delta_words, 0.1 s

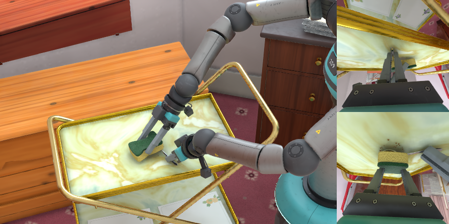R -113 1208 1220, -58 74 -33, 48 -2 -88, 45. L -33 1224 1180, -43 76 49, -75 0 -66, 7. Camera 1847, -2 66 75, 100 3 0

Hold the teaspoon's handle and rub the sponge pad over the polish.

R right 1 near 1 tipaway 0 close 2 L left 1 tipaway 0 close 7
